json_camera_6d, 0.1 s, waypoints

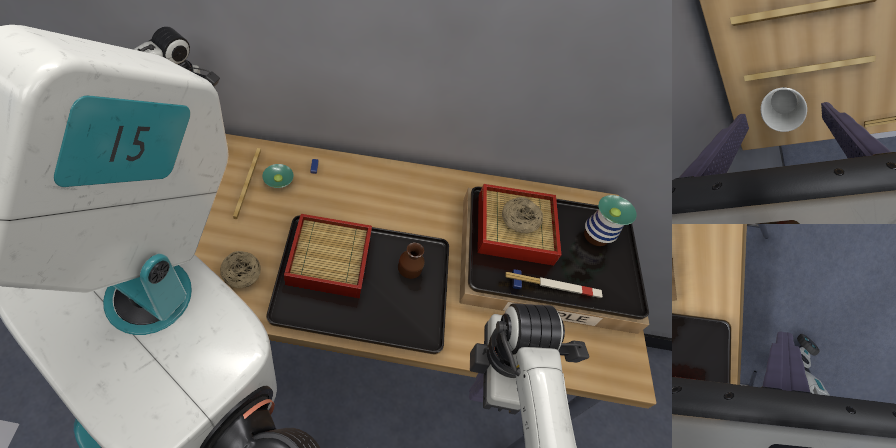R 237 282 874, -4 58 82, -18 80 -57, 0. L -355 -222 1304, -4 58 82, -17 80 -57, 106. Base. Camera 1866, 4 -58 -82
{"right": {"position": [0.237, 0.282, 0.874], "rotation": [0.983, 0.169, -0.071, -0.179, 0.799, -0.574], "gripper": 0.000}, "left": {"position": [-0.355, -0.222, 1.304], "rotation": [0.985, 0.160, -0.068, -0.170, 0.800, -0.575], "gripper": 0.106}, "base": [0.000, 0.000, 0.000]}

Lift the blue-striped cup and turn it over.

{"right": {"position": [0.237, 0.282, 0.874], "rotation": [0.984, 0.163, -0.067, -0.172, 0.806, -0.566], "gripper": 0.000}, "left": {"position": [-0.355, -0.221, 1.305], "rotation": [0.984, 0.162, -0.068, -0.171, 0.801, -0.574], "gripper": 0.106}, "base": [0.000, 0.000, 0.000]}
